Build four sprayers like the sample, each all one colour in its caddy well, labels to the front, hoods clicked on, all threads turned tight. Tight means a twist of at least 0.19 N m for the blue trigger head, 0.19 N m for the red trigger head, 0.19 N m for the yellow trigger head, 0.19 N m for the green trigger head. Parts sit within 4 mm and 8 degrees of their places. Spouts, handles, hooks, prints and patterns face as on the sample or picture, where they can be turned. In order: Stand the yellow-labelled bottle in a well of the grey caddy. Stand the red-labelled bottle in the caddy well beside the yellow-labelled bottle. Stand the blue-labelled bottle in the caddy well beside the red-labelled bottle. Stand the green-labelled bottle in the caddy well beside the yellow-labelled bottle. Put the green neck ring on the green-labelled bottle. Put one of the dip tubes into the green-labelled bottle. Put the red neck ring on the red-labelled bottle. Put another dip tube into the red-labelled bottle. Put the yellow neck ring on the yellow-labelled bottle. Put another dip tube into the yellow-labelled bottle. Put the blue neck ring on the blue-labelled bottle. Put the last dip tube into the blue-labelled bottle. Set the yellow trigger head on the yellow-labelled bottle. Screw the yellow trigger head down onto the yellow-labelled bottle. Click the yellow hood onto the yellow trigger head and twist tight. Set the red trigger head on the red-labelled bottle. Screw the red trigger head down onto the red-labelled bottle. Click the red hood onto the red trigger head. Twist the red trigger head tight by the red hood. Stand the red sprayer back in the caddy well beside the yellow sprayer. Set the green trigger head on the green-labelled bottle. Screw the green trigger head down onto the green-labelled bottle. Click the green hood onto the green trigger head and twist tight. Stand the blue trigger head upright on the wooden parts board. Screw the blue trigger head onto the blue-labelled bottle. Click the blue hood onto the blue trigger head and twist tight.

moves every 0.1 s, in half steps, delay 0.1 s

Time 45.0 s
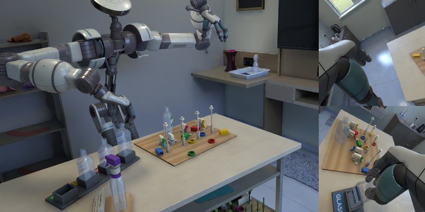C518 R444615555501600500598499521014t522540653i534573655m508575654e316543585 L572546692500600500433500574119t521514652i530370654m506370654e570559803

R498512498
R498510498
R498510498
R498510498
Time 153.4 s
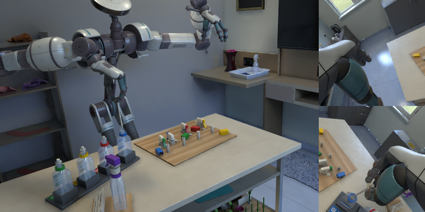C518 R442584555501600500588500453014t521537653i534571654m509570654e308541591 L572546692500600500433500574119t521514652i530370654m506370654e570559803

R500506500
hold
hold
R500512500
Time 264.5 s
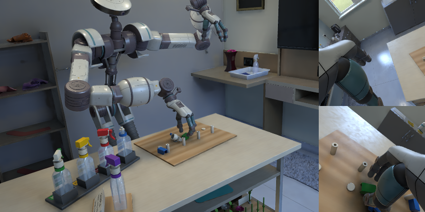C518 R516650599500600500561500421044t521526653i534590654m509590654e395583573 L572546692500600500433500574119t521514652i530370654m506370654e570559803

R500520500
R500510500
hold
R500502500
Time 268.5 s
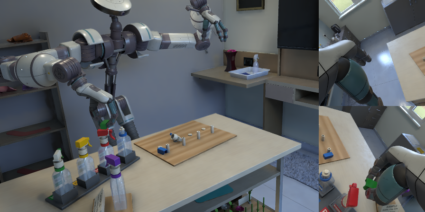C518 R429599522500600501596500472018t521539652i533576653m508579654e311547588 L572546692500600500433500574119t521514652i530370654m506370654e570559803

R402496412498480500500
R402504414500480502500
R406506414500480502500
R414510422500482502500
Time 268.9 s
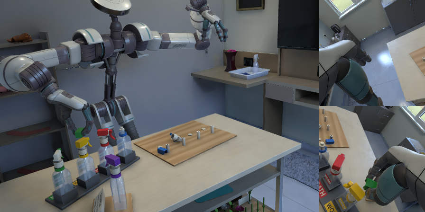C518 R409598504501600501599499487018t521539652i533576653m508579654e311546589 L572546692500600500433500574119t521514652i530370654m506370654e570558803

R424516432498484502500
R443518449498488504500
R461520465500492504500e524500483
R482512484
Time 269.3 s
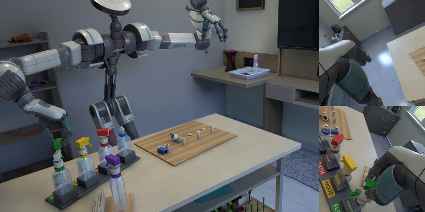C518 R394601490501600500600499497018t521539652i533576653m508579654e316548585 L572546692500600500433500574119t522514652i530370654m506370654e570558803

hold
R502500500
hold
R500502500
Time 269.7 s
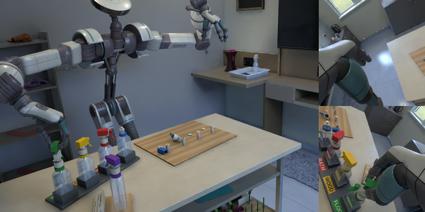C518 R393602489500600500600500498018t521539652i533576653m508579654e318548584 L572546692500600500433500574119t521514652i530370654m506370654e570558803

R500506500
R498510500
R496510500502500500500
R496510500
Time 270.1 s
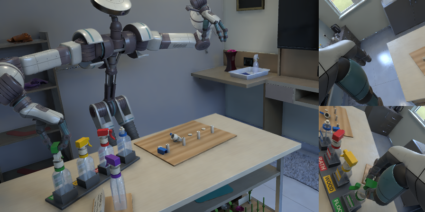C518 R392604489500600500600500498018t521539652i533576653m508579654e318548584 L572546692500600500433500574119t521514652i530370654m506370654e570559803

R498512498
R500514498
R500512500
R500512500
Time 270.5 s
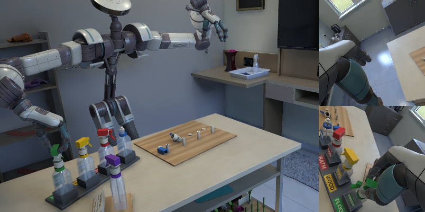C518 R392606489500600501600500498018t521539652i533576653m508579654e318549584 L572546692500600500433500574119t521514652i530370654m506370654e570559803

R500510500
R500512500
R500512500
R500512500
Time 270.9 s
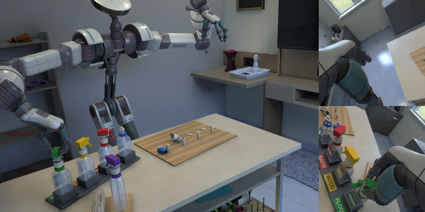C518 R392608489500600501600500498018t521539652i533576653m508579654e318549584 L572546692500600500433500574119t521514652i530370654m506370654e570558803

R500510500
R500510500
R500510500
R500500500
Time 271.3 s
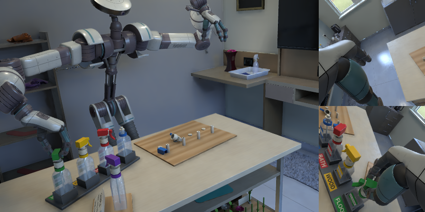C518 R392610489500600501600500498018t521539652i533576653m508579654e318550584 L572546692500600500433500574119t521514652i530370654m506370654e570558803

hold
hold
hold
hold
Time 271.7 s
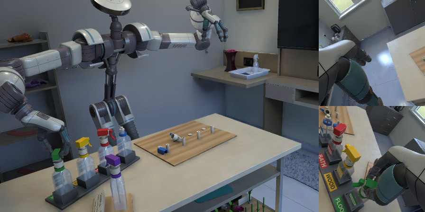C518 R392610489500600501600500498018t521539652i533576653m508579654e318550584 L572546692500600500433500574119t521514652i530370654m506370654e570559803

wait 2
R500506500
R500512500
R500516500
R500522500
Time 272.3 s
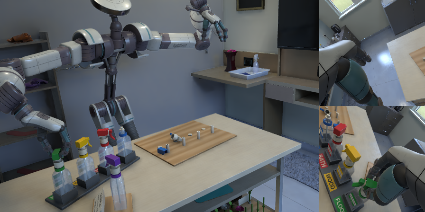C518 R392610489500600501600500498018t521539652i533576653m508579654e318550584 L572546692500600500433500574119t521514652i530370654m506370654e570558803

R498526500
R498530498t504528489
R498532498
R498534498
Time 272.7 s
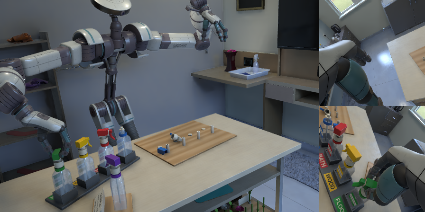C518 R392611489500600500600500498018t521540652i533576653m508578653e318550584 L572546693500600500433500574119t521514652i530370654m506370654e570558803

hold
hold
hold
hold
R498526498502506502500
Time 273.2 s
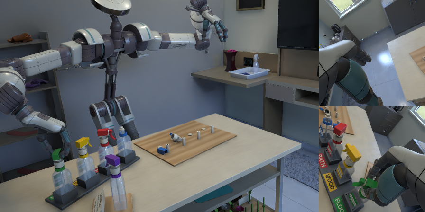C518 R392611489501600500600499498017t522539652i533576653m508578653e319550584 L572546693500600500433500574119t521514652i530370654m506370654e570559803

R498518498502512502500
R500512498502522502500
R500508498502532502500
R500508500500538502500
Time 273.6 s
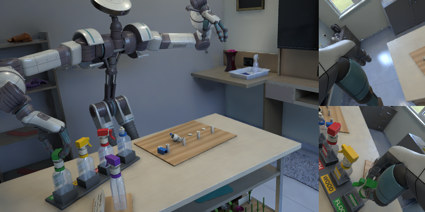C518 R393611489500600501599500486018t522539652i533576653m508578653e316550585 L572546692500600500433500574119t521514652i530370654m506370654e570559803

R502506500500540500500
R500504500500542500500
R502504498500540500500
R502506498498540500500
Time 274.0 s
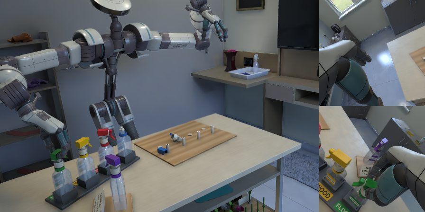C518 R393611489500600502591501458018t522539652i533576653m508578653e310548589 L572546692500600500433500574119t521514652i530370654m506370654e570559803

R502508500500540500500
R500508500500540500500
R500508498500540500500
R502506498500540500500
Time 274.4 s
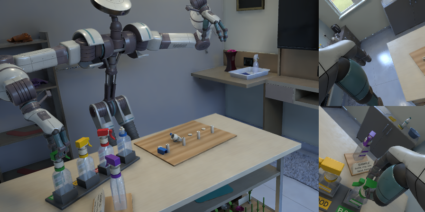C518 R393611489501600502576501434018t522539652i534576653m508578653e306547593 L572546692500600500433500574119t521514652i530370654m506370654e570558803

R502506498500540502500
R502504498500540502500
R502504498500542500500
R500504498500542500500
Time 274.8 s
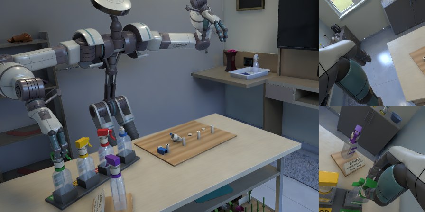C518 R394611488501600502554501416018t522539652i534576653m508578653e305546594 L572546692500600500433500574119t521514652i530370654m506370654e570558803

R500504498500540502500
R500504498500540502500
R500504498500540502500
R500504496500540502500
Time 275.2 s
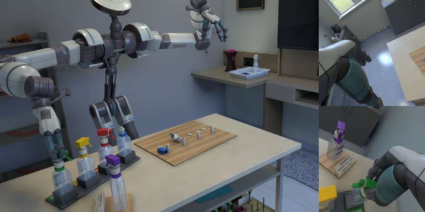C518 R394611488501600502528502404018t520539652i534575653m509579654e305546594 L572546692500600500433500574119t521514652i530370654m506370654e570558803

R500506496500540502500
R500506496500534502500
R500506498500524502500t509529489i498492497m499482493
R500504498500518500500
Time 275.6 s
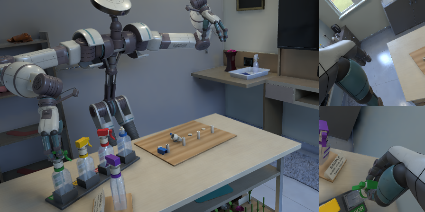C518 R394611488501600502504502400018t516539652i533573653m509581654e307547592 L572546692500600500433500574119t521514652i530370654m506370654e570558803

R500504498500516500500t512530490
R500504498500516500500
R500504498500516500500
R500504498502518500500t514530489i499493498
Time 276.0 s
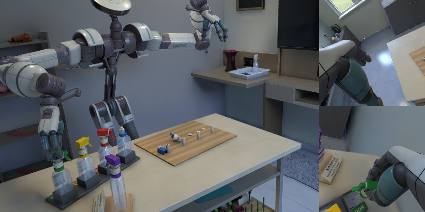C518 R394611487501600501495501400018t515538652i533573652m510581654e308548591 L572546692500600500433500574119t521514652i530370654m506370654e570558803

R500504498502518502500
R500502500500496500500
Rt516531489i499494498m497480492
hold
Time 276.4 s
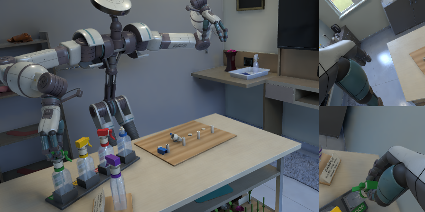C518 R393611487501600501494501400018t516538652i533573653m510581654e309548590 L572546692500600500433500574119t521514652i530370654m506370654e570558803

R500502498
Rt516531489
R500502498500502500500t510519495i499496499m499488496
R500502500500496500500t502503500i500499500m500498500
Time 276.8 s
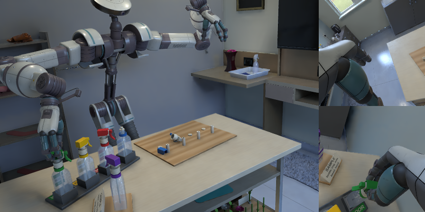C518 R393611487501600501495501400018t516538652i533573653m509581654e309548591 L572546692500600500433500574119t521514652i530370654m506370654e570558803

R500502500500492500500t500499500i500501500m500501500
R500502500500490500500
R500502498500490500500i500501500m500501500
R500502500500488500500t500500499i500501500m500501500
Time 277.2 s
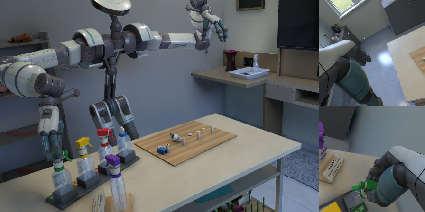C518 R394611487501600501502501400022t516536652i533575653m509582654e308547591 L572546692500600500433500574119t521514652i530370654m506370654e570558803

R500502500500490500500t500497500i500504500m500504500
Rt503491500i500511500m500508500
R500490500t504488501i501514501m500510500
R500466498t504489501i501514501m500511500
